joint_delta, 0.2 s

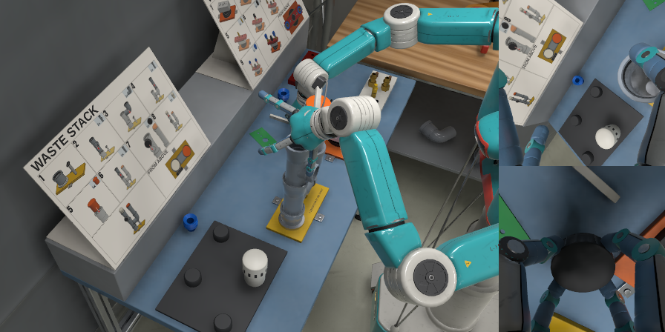R joints 75 29 -75 62 79 -80 -110, 568 -161 53, 3 -4 -100, -92 38 -4, 48, tips 0 -30 122, 32 0 123, 0 31 123, -29 0 123. L joints 70 50 -32 101 -113 82 -65, 585 169 365, 61 -37 -71, -52 -86 0, 107, tips 0 61 123, 94 0 110, 0 -60 123, -96 0 109. Torso joints 424. Base. Camera 492 937 1149, 14 -64 -75, -98 -21 0

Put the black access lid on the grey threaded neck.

R533539476598456467524485t500526487i458501476m500459475r541502476 L500500500500500500500501i502500498m500499500r500500500 B500500500
